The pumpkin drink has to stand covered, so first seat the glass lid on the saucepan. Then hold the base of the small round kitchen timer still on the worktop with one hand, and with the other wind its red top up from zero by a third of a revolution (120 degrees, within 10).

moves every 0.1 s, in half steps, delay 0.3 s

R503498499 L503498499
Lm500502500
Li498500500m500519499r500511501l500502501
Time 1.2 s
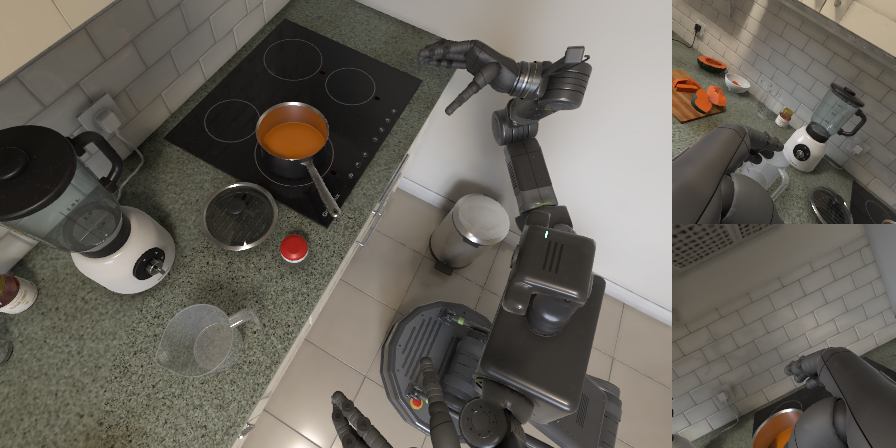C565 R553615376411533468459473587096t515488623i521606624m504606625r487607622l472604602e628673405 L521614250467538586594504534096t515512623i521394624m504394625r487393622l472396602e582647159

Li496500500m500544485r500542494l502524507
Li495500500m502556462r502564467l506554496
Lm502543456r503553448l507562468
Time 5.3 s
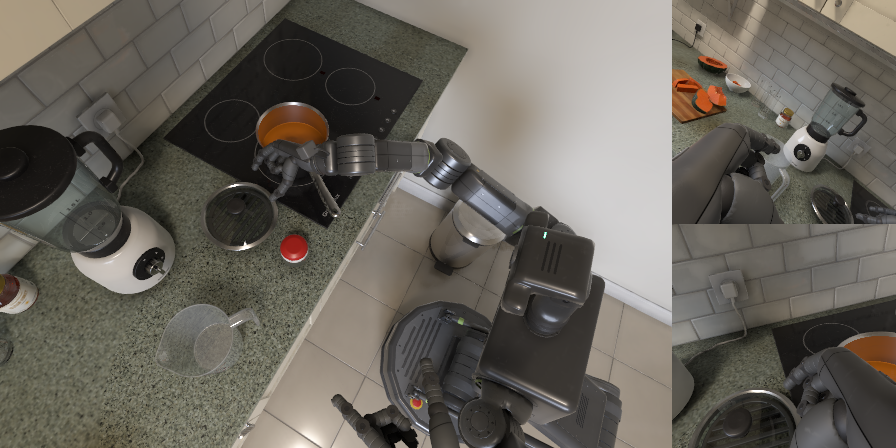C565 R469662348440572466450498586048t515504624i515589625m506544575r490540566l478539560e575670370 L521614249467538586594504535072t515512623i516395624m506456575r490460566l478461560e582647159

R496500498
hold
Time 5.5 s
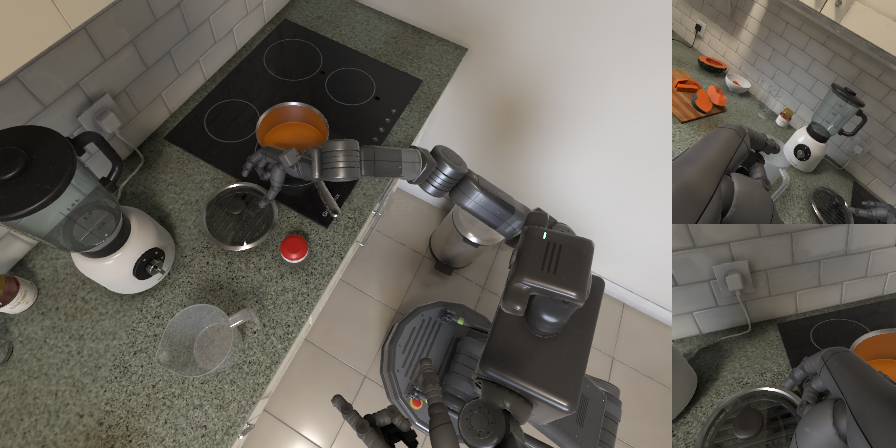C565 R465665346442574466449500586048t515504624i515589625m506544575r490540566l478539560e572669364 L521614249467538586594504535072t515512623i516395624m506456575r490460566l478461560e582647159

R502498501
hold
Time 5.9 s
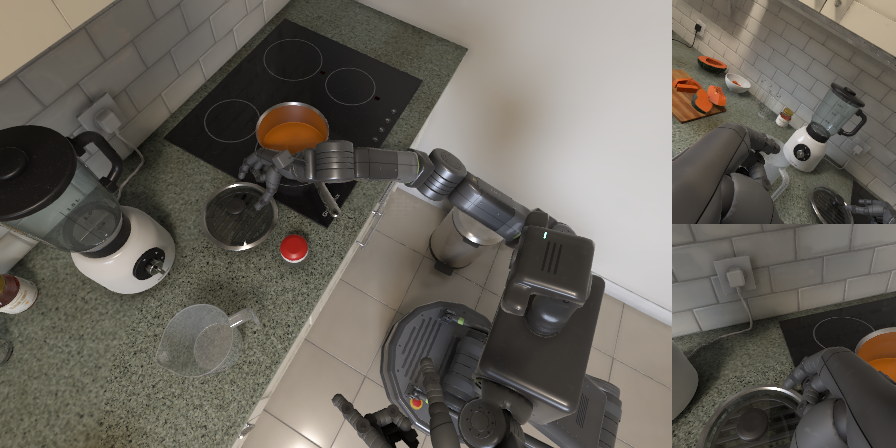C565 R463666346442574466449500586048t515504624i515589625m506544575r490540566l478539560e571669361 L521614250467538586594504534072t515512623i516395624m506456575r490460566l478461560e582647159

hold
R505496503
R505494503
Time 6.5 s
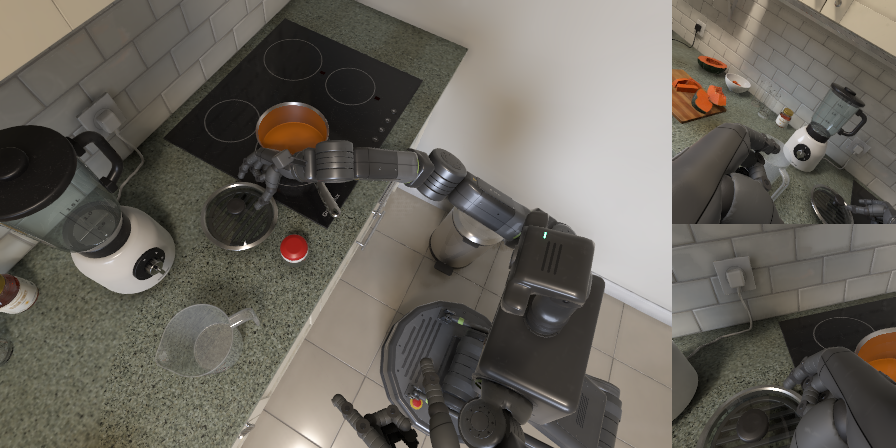C565 R463665346442574466449500586048t515504624i515589625m506544575r490540566l478539560e571669361 L521614249467538586594504534072t515512623i516395624m506456575r490460566l478461560e582647159

R497506496t500506500i500496500
R490516493
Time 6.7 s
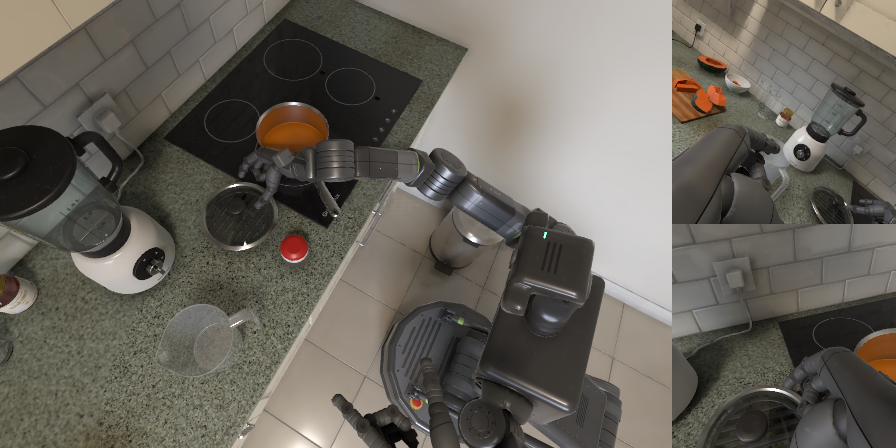C565 R463665346442574466449500586048t515504624i515589625m506544575r490540566l478539560e571668361 L521614249467538586594504534072t515512623i516395624m506456575r490460566l478461560e582647159

R480530487t500506500i500496500
R472538485t500505500i500495500e490504479
R471540483t499500500i500499500e491498478
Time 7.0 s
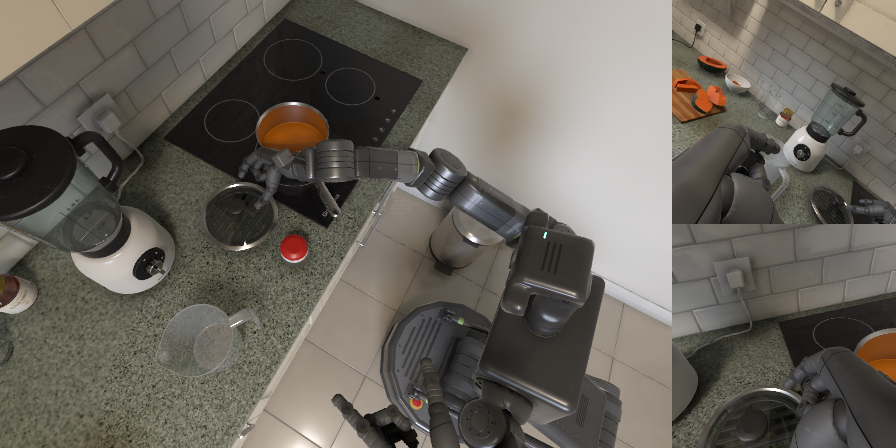C565 R463665346442574466449500586046t515505624i515589625m506544575r490540566l478539560e571669361 L521614249467538586594504534072t515512623i516395624m506456575r490460566l478461560e582647159

R474534484501500503500t500510500i500490500m500500498r500500499l501500499e492496480
R483522489t500501500i500498500m500500499r500500499l501500500e495496484
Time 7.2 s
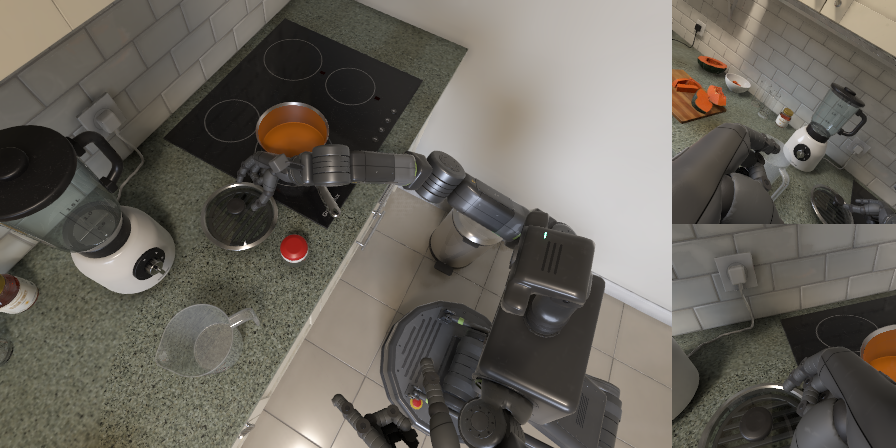C565 R461668345442574466449500586040t515509624i515586625m506544575r490540566l478539560e570670359 L521614249467538586594504534072t515512623i516395624m506456575r490460566l478461560e582647159

R492514494t501508499i501491499l501500499e495498488
R498502499t500497500i500503500m500500501r500500501l500500501
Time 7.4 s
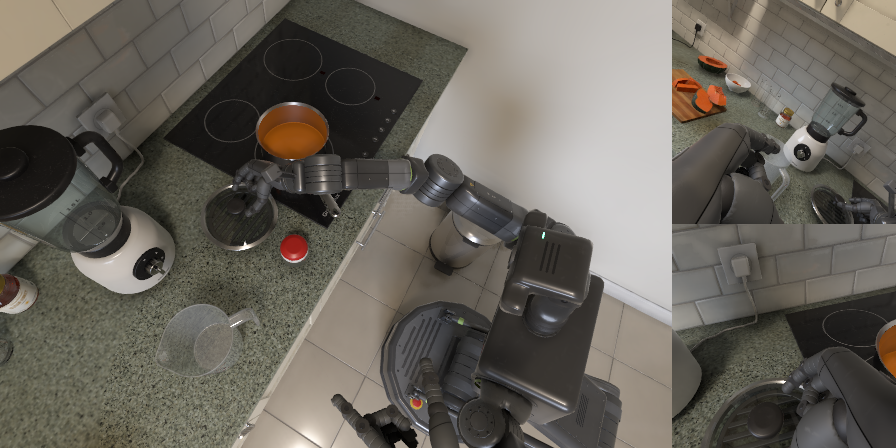C565 R457673343442574466449500586037t515511624i515583626m506544575r490540566l478539560e569670357 L521615249467538586594504534072t515512623i516395624m506456575r490460566l478461560e582647159

hold
hold
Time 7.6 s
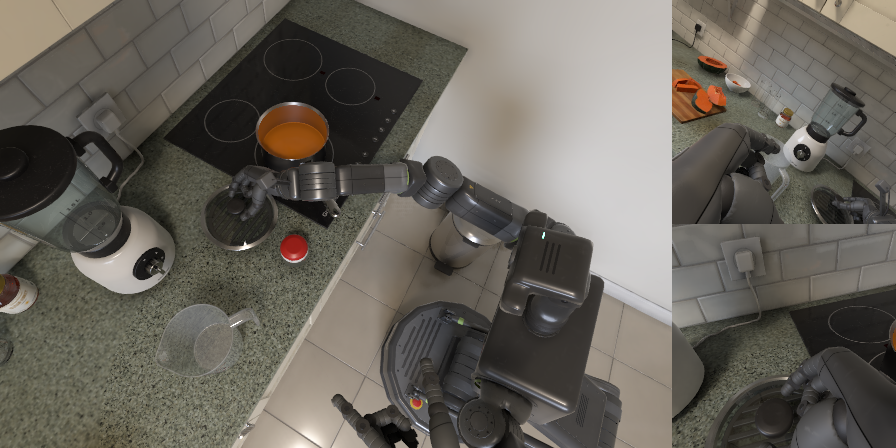C565 R455676341442574466449500586031t515516624i515578626m506544573r490540566l479539559e568669355 L521614249467538586594504534072t515512623i516395624m506456575r490460566l478461560e582647159

hold
Rl500500499
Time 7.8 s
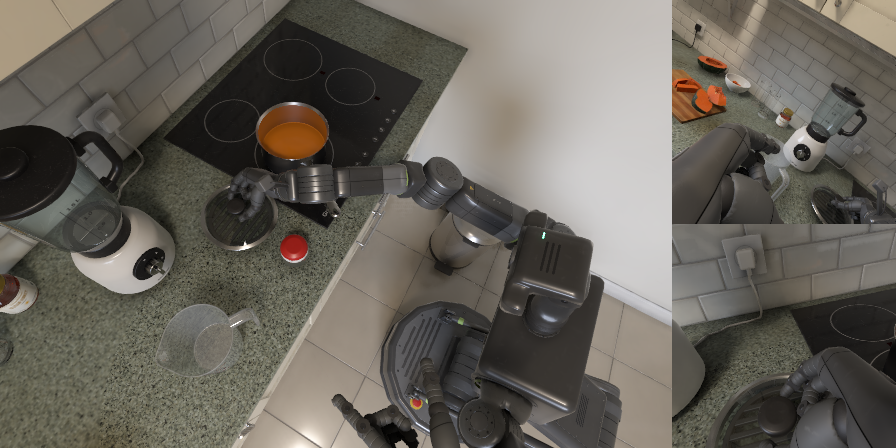C565 R454677341442574466449499586028t515517624i516577625m506544574r490540566l479539559e568669355 L521614249467538586594504534072t515512623i516395624m506456575r490460566l478461560e582647159

Rt500506500i500494500
Rt500512500i500489500
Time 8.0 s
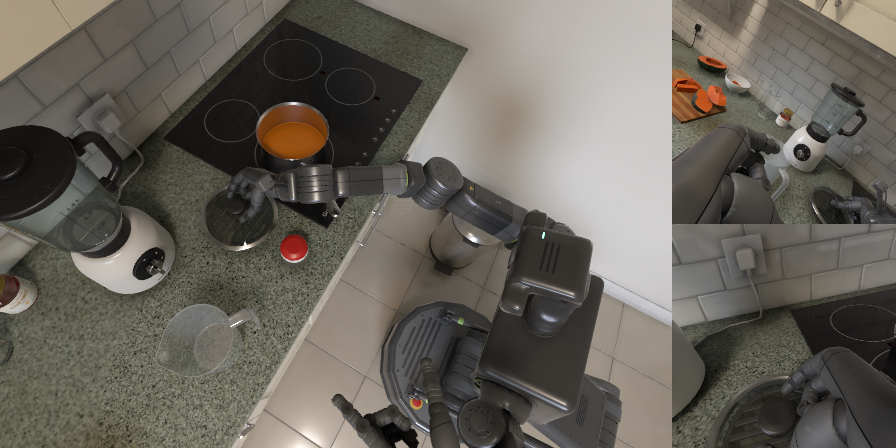C565 R454677341442574466449499586034t515513624i515581626m506544574r490540567l479539560e568669355 L521614249467538586594504534072t515512623i516395624m506456575r490460566l478461560e582647159

Rt500512500i500488500
Rt500510500
Rt500501499i500497499m500500499r500500499
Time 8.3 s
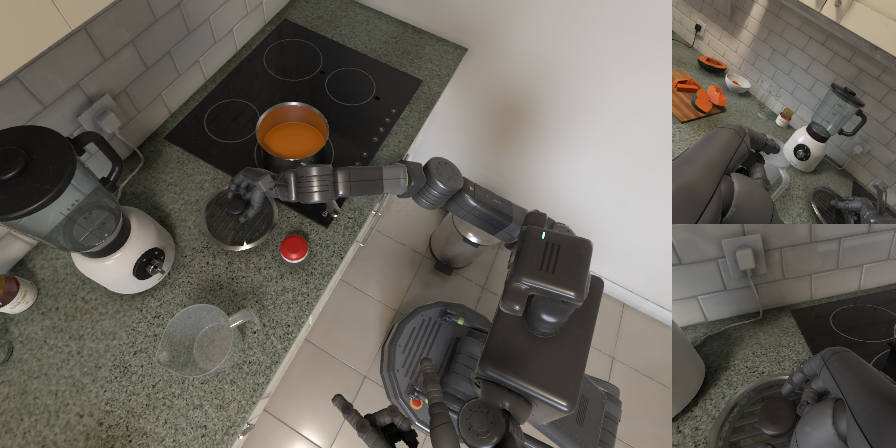C565 R454677341442574466449499586031t515515624i515579626m506544574r490540567l478539560e568669355 L521614249467538586594504534072t515512623i516395624m506456575r490460566l478461560e582647159

Rt501507498i501490497m500500497r500500497l501501498
Rt501514496i502483495
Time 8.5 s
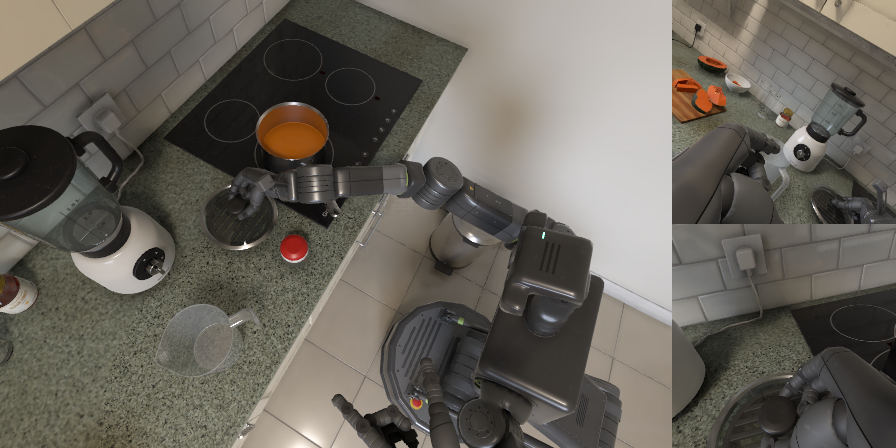C565 R454677341442574466449499586021t515522625i515572626m506544574r490540567l478539559e568669355 L521614249467538586594504534072t515512623i516395624m506456575r490460566l478461560e582647159

Rt501516496m500500497r500500497l501501497
R504492500t501519496i502483496m500500497r500500497
R504486500m500500497r500500497l500500498
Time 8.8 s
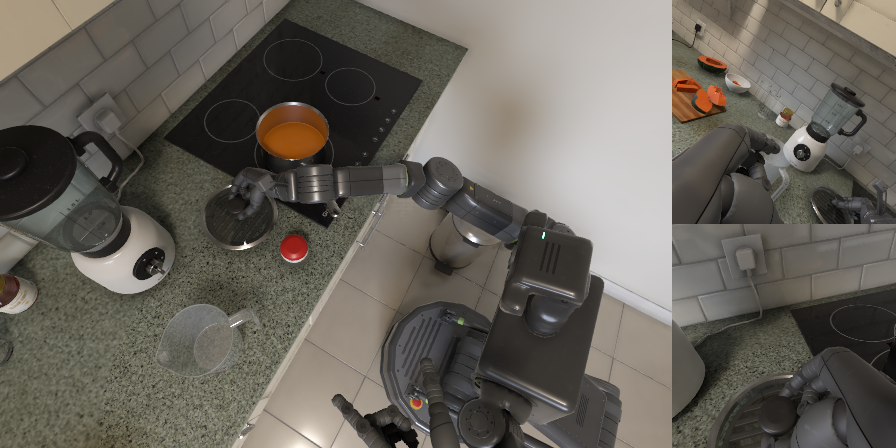C565 R454677341442574466449499586021t515521624i515572625m506544573r490540566l478539559e568669355 L521614249467538586594504534072t515512623i516395624m506456575r490460566l478461560e582647159

R504472500t502518496i502482496m500500497r500500497l500500498e503476486
R505456503m500500497r500500497l500500498e504464479
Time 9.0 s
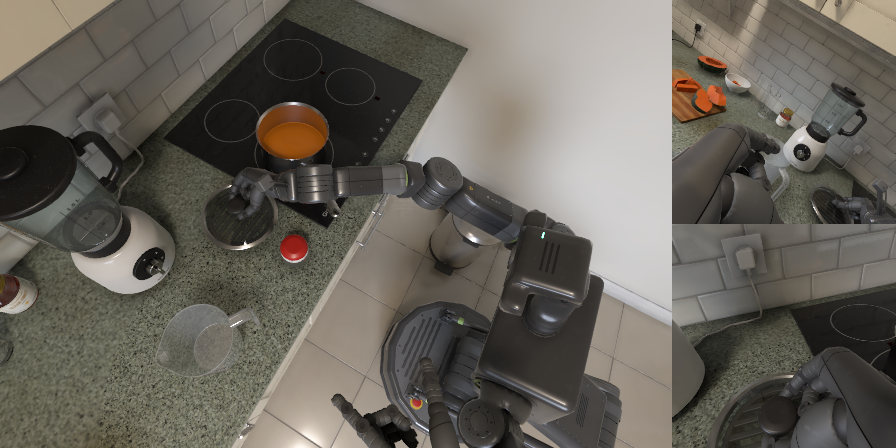C565 R454677341442574466449500586020t515522624i515570625m506544571r490540563l479540557e568669355 L521614250467538586594504534072t515512623i516395624m506456575r490460566l478461560e582647159

R508438506e506452471
R511424510m500500497r500501497l500501498e504448457
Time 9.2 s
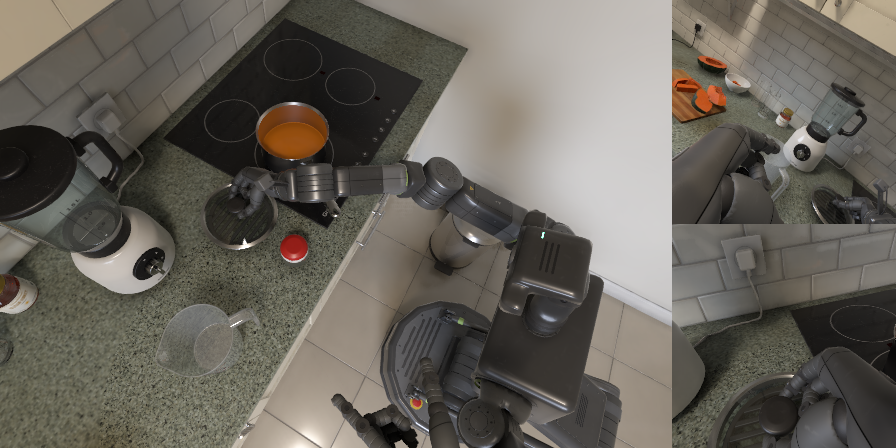C565 R454676341442574466449500586020t514523624i515571625m506544569r490540561l479540556e568669355 L521614250467538586594504534072t515512623i516395624m506456575r490460566l478461560e582647159

R514408516e504446444
R521406524m500500497l500501498e503450434
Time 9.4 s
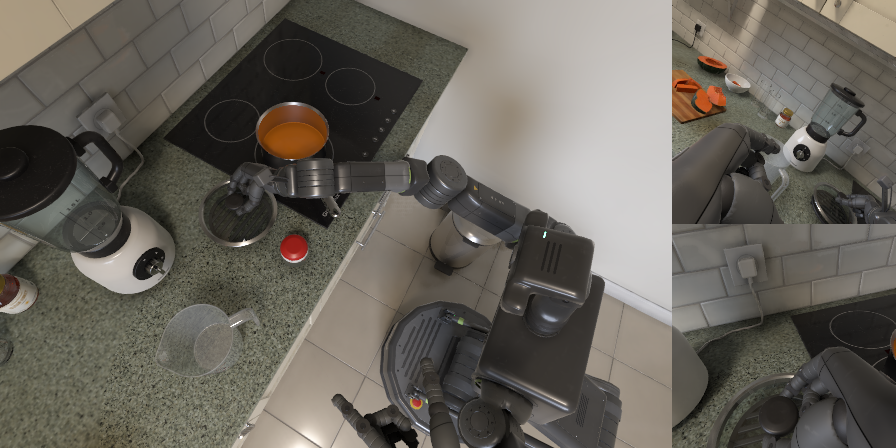C565 R454671342442574466449499586020t514523624i514571625m506544567r490540560l479540554e569665353 L521614249467538586594504534072t515512623i516395624m506456575r490460566l478461560e582646159

R527420539500498500500
R534428551m500501498r500501499l500501498
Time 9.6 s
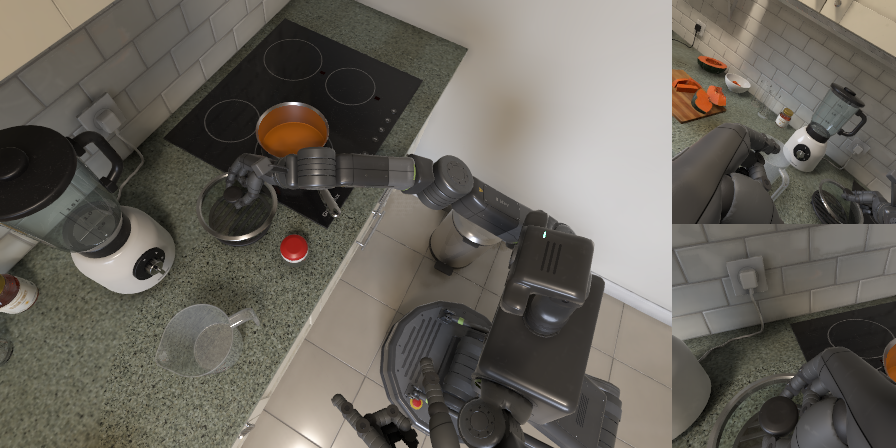C565 R455663343442574466449500586020t514523624i514571625m506544565r490541558l478541553e569660350 L521614250467538586594504534072t515512623i516395624m506456575r490460566l478461560e582646159

R543446565500498500500
R549460575
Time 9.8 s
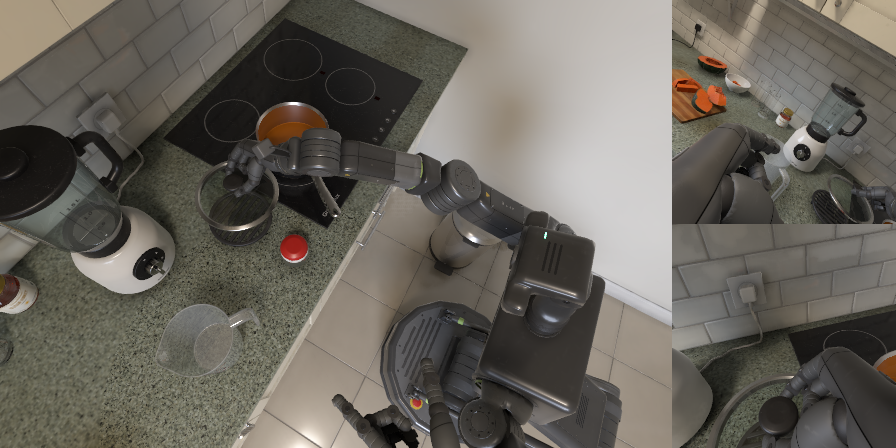C565 R457655345442574466449500586020t514523624i514571625m506544564r490541557l478541552e570655344 L521614249467538586594504534072t515512623i516395624m506456575r490460566l478461560e582647159

R553476584500498500500r499501499
R555490585
